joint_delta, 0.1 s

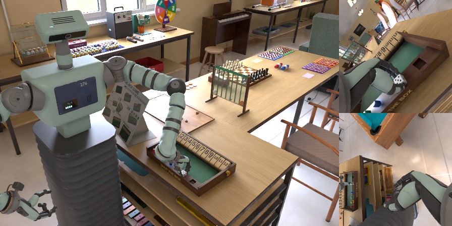R joints 32 78 -33 94 147 -84 88, 420 -294 261, -33 91 -27, 53 -6 -85, 28, tips 13 11 104, 13 67 105, 5 37 62. L joints 77 45 -110 89 -144 100 -53, 452 293 53, -1 3 -100, -5 -100 -3, 20, tips 13 -22 104, 20 -55 105, 5 -55 105. Torso joints 334. Base. Camera 1163 -469 973, -63 59 -50, 68 73 1

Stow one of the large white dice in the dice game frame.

R500500500500500500500501t500500500i500500500m500500500 L501500500502500501501486t500499500
